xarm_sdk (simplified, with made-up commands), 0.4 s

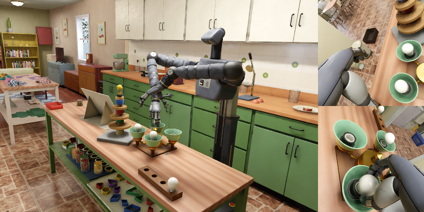R 447 -67 142, 0 0 -100, 42 91 0, 45, tips 15 16 124, 24 75 125, 6 76 125, -10 40 66, -21 39 59. L 573 142 316, 0 0 -100, -83 56 0, 96, tips 15 22 117, 21 -116 118, 4 -117 119, -12 -117 116, -28 -112 97. Base. Camera 1110 1330 663, -42 -87 -26, -90 43 3
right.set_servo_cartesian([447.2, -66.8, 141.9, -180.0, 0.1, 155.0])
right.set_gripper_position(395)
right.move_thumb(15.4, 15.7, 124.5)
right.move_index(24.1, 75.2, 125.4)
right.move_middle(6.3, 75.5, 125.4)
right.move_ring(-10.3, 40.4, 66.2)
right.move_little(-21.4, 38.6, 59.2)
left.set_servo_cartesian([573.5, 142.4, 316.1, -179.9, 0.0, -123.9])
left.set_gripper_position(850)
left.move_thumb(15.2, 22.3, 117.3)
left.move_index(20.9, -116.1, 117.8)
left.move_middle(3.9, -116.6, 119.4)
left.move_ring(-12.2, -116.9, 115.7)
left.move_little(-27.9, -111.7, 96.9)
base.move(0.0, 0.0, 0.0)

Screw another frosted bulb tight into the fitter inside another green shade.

right.set_servo_cartesian([447.5, -67.1, 141.7, -180.1, 0.0, 154.3])
right.set_gripper_position(250)
right.move_thumb(15.2, 25.1, 123.5)
right.move_index(23.2, 70.1, 124.6)
right.move_middle(6.3, 71.0, 124.7)
right.move_ring(-10.3, 40.4, 63.2)
right.move_little(-20.4, 39.6, 57.1)
left.set_servo_cartesian([573.3, 141.3, 316.6, -179.9, 0.1, -123.9])
left.move_thumb(15.9, 22.3, 116.9)
left.move_index(20.9, -116.5, 118.0)
left.move_middle(3.9, -116.6, 119.3)
left.move_little(-28.4, -113.3, 95.2)
